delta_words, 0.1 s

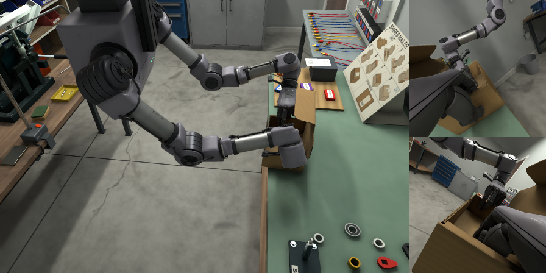R 252 807 788, 3 94 33, 26 -32 91, 0, tips 21 44 81, 21 50 125, 5 43 74, -11 40 66, -27 37 60. L 269 774 925, -5 97 -24, 25 25 94, 10, tips 15 -37 123, 22 -61 125, 5 -62 125, -12 -43 53, -28 -40 51. Base. Camera 1660, -4 67 74, 100 5 0

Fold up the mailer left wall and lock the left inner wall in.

R left 7 down 10 near 1 tipnear 1 tipleft 1t500500500i500503501m500500500r500500500l500500500 L left 6 down 21 away 1 tipaway 2 ccw 1 tipleft 4 open 20t500514501i501491500m500490500r500502507l500501504
